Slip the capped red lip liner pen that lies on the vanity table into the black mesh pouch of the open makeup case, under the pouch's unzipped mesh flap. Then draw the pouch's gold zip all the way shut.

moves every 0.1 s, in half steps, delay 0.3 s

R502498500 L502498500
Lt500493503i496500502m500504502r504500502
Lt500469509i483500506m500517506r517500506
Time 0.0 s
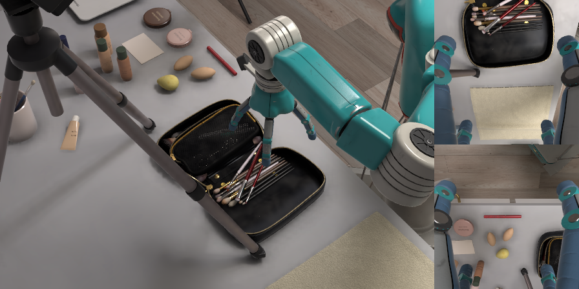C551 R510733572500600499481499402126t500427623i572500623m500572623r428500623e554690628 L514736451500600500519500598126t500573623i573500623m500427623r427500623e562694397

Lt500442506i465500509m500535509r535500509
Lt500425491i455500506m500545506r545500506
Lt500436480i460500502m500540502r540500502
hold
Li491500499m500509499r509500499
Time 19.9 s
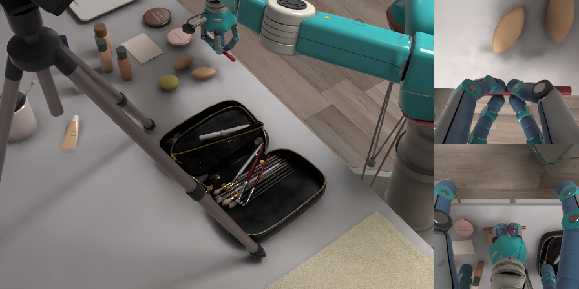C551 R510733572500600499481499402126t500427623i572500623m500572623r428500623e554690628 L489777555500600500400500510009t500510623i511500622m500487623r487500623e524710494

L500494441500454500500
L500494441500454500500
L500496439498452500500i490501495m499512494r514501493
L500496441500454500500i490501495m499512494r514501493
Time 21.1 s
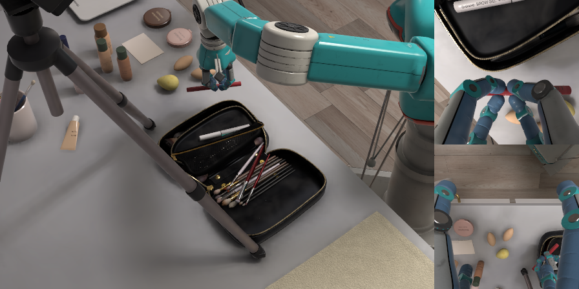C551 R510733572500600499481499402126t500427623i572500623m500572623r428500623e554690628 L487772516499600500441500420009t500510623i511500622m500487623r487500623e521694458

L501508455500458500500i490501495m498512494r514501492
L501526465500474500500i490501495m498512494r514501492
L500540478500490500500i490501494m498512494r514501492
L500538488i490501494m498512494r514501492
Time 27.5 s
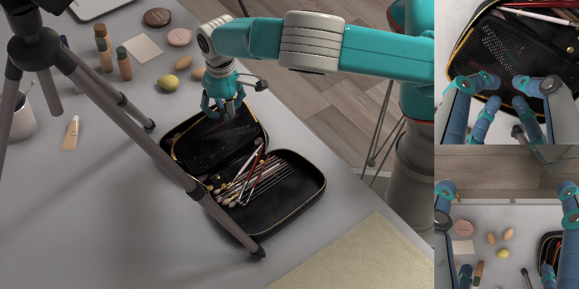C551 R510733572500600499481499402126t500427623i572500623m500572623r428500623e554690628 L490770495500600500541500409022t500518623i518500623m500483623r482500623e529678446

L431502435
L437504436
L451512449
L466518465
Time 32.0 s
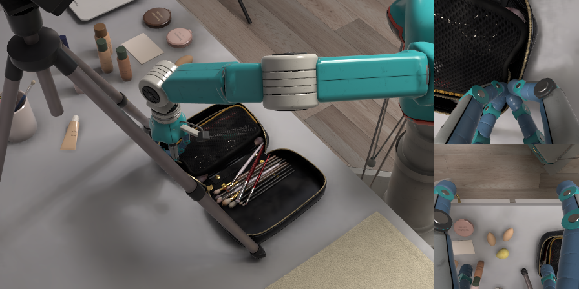C551 R510733572500600499481499402126t500427623i572500623m500572623r428500623e554690628 L463783477500600500519500402005t500511622i504500623m500492624r493500622e521699447

L501502515500538498500
L503502515500538498500
L505502515500538500500
L505502515500538500500
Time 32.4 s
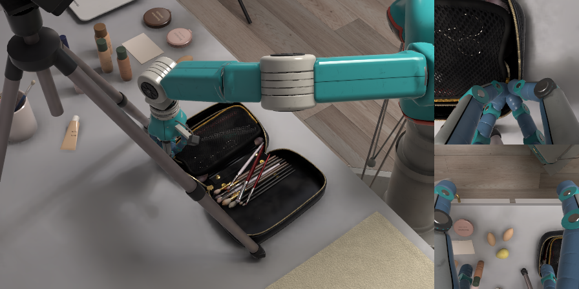C551 R510733572500600499481499402126t500427623i572500623m500572623r428500623e554690628 L462783479499600499491499400005t500511622i504500623m500492623r493500622e521701448

L509502518500538500500
L511502518500538500500
L512502521500538498500
L514502521500538498500
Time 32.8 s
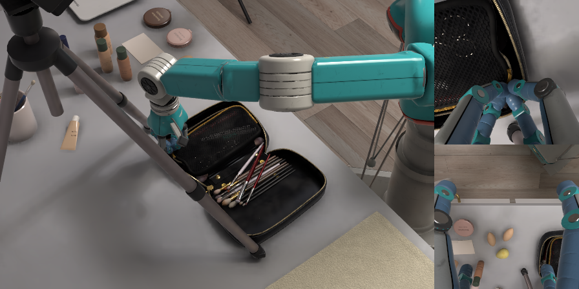C551 R510733572500600499481499402126t500427623i572500623m500572623r428500623e554690628 L462783483499600500463499407005t500511622i504500623m500492623r493500622e520702449

L521504527498538498500
L528504532496538497500
L532502533496532497500
L535504531496522497500
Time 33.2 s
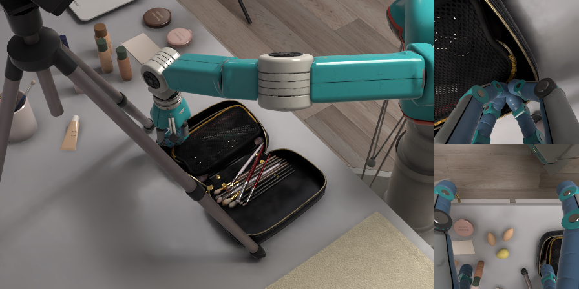C551 R510733572500600499481499402126t500427623i572500623m500572623r428500623e554690628 L463783487500600500439500421005t500511622i504500623m500492623r493500622e520702450

L536504532497514495500
L538504532495508495500
L539504530495506497500
L539504530496504497500
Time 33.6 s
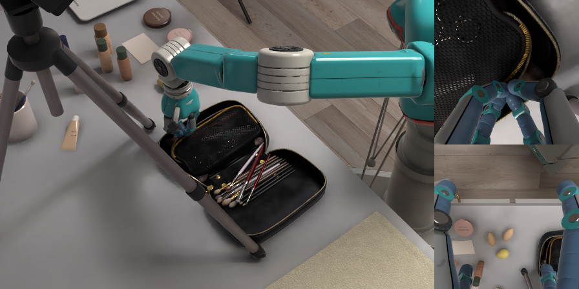C551 R510733572500600499481499402126t500427623i572500623m500572623r428500623e554690628 L469783494501600498422499437005t500511622i504500623m500492623r493500622e520701452

L539504528496504497500
L539504528498506498500
L539504528500508498500e501488515
L539504528500510500500
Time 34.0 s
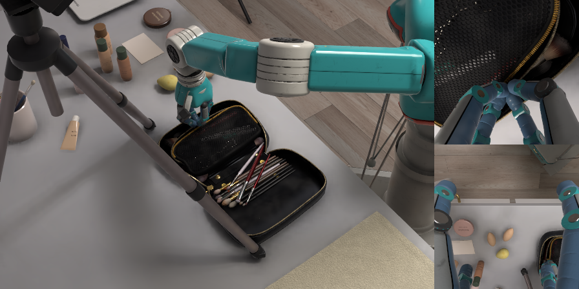C551 R510733572500600499481499402126t500427623i572500623m500572623r428500623e554690628 L477783501503600495419499441005t500511622i504500623m500492623r493500622e520699455

L539504528498514500500
L540504526498518498500
L536504522500526498500
L531504516500532500500
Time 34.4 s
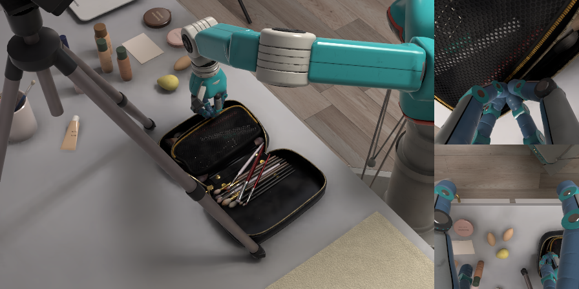C551 R510733572500600499481499402126t500427623i572500623m500572623r428500623e554690628 L484783507503600494416499446005t500511622i504500623m500492623r493500622e520696458

L524504511500536500500
L521504508500536500500
L517504505500536500500
L515504505498538500500
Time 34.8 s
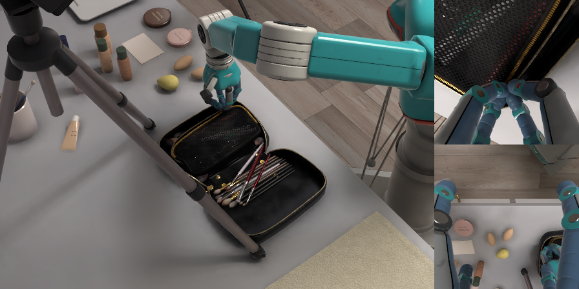C551 R510733572500600499481499402126t500427623i572500623m500572623r428500623e554690628 L491783512502600493407499462005t500511622i504500623m500492623r493500622e521694460

L516504503498538498500
L514504503500538498500
L512504502500538500500
L512504502500538500500
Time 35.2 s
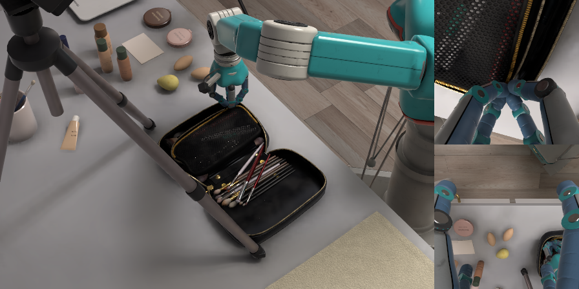C551 R510733572500600499481499402126t500427623i572500623m500572623r428500623e554690628 L495783514500600492400499493005t500511622i504500623m500492623r493500622e521694460

L512504502500538500500
L512504500500538500500
L512504500500538500500
L512504500500538498500
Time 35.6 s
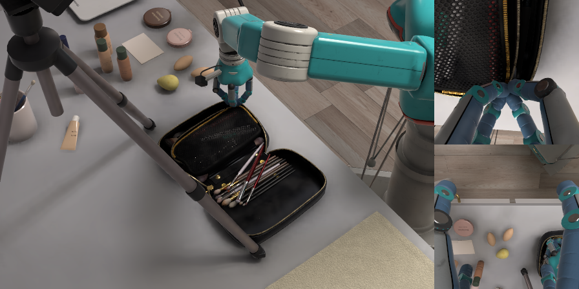C551 R510733572500600499481499402126t500427623i572500623m500572623r428500623e554690628 L497783515498600493402500522005t500511622i504500623m500492623r493500622e521694459

L513504498500538498500
L513504498500538500500
L513504496498538500500
L515504497498538500500e501498496
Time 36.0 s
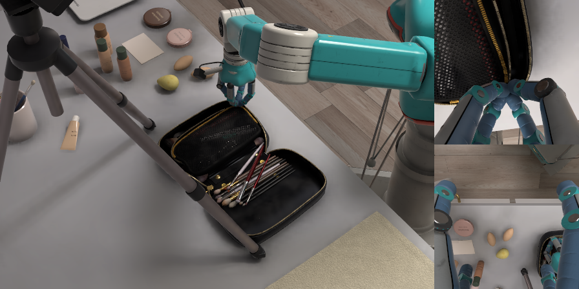C551 R510733572500600499481499402126t500427623i572500623m500572623r428500623e554690628 L498783515496600494411500545005t500511622i504500623m500492623r493500622e521695458

L515504495500538498500e501498494
L516504491500538498500
L519504487500538500500
L520504482500538500500
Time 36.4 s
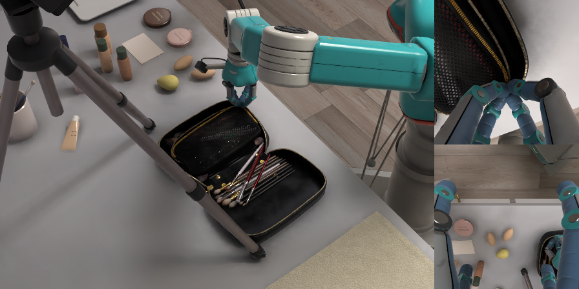C551 R510733572500600499481499402126t500427623i572500623m500572623r428500623e554690628 L500783514494600494427500569005t500511622i504500623m500492623r493500622e521694456

L524504472500530498500
L528502463500518498500
L526502460500508500500
L526502462500504500500
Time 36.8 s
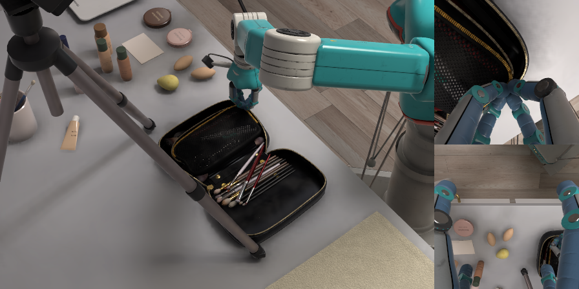C551 R510733572500600499481499402126t500427623i572500623m500572623r428500623e554690628 L503783512493600496450500586005t500511622i504500623m500492623r493500622e522693453

L522502470
L517504477498502498500
L513504484
L511504488
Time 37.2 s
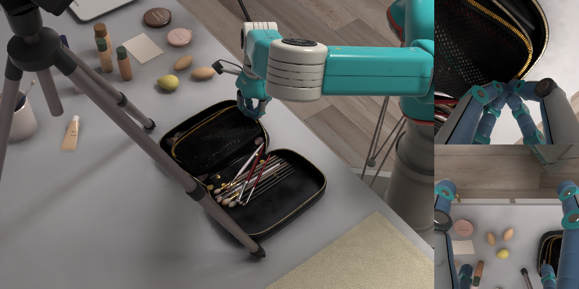C551 R510733572500600499481499402126t500427623i572500623m500572623r428500623e554690628 L507783504493600497458499591005t500511622i504500623m500492623r494500622e524692444

hold
hold
hold
L503502495t500497498i492500495m500509495r507500496
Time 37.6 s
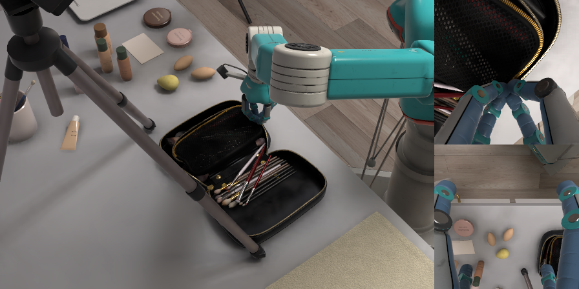C551 R510733572500600499481499402126t500427623i572500623m500572623r428500623e554690628 L510782501493600497459500591005t500511622i504500623m500492623r494500622e525691441

L503500495t500504500i503500499m500499498r497500499
L503498496t500513501i518500501m500485500r484500501
L500492498t500517501i524500500m500480500r478500501
L500482500t500515502i521500501m500482501
L502468500t500507501
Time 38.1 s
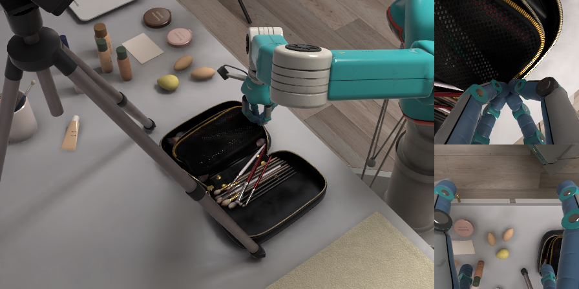C551 R510733572500600499481499402126t500427623i572500623m500572623r428500623e554690628 L510782500494600497458500591009t500513621i506500622m500491623r492500621e525691441

L502448498t500502500e514470491
L502430498e519462485
L502424500e521462488
L502426500
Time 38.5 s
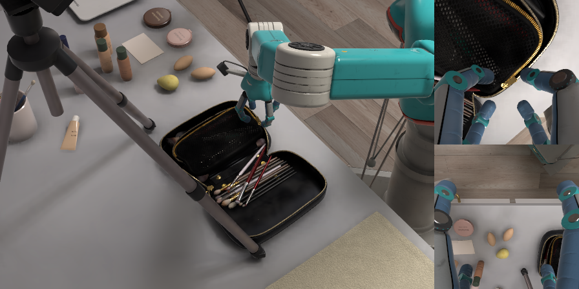C551 R510733572500600499481499402126t500427623i572500623m500572623r428500623e554690628 L510778500494600497458501591044t500529623i528500623m500472623r472500623e526689440

L502434500
L502446500
L502462500
L502472500
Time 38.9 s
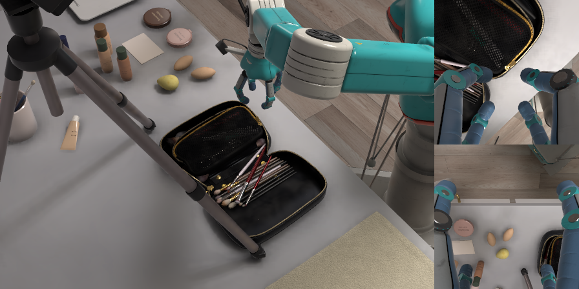C551 R510733572500600499481499402126t500427623i572500623m500572623r428500623e554690628 L510762500494600497458500591045t500529623i529500623m500471623r471500623e530681438

hold
L502494498
hold
hold
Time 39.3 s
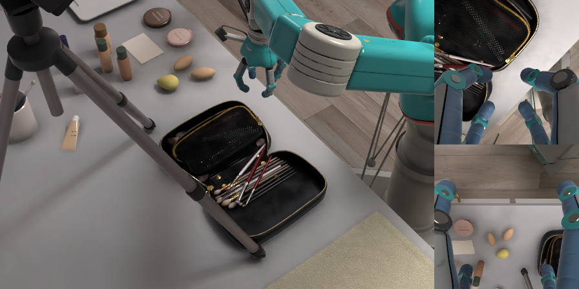C551 R510733572500600499481499402126t500427623i572500623m500572623r428500623e554690628 L510755500494600497458500591045t500529623i529500623m500471623r471500623e533678436

hold
hold
hold
hold
